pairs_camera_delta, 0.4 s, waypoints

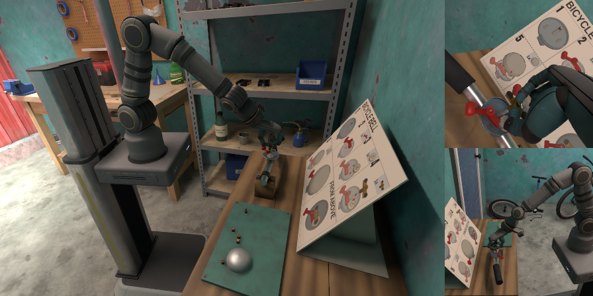R 168 -3 753, 15 85 50, 99 -9 -14, 2, tips 14 28 90, 16 46 92, 6 38 53. Base. Camera 506, -7 -86 -50

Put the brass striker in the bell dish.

position x=+1 y=+9 z=+5 rotation rx=+0.0 ry=-0.6 rz=-0.3 grip=-1 thumb thumb_x=+1 thumb_y=+5 thumb_z=-2 index index_x=+1 index_y=-6 index_z=-3 middle middle_x=+0 middle_y=+0 middle_z=+0 | base forward=+0 left=+0 turn_left=+0.0
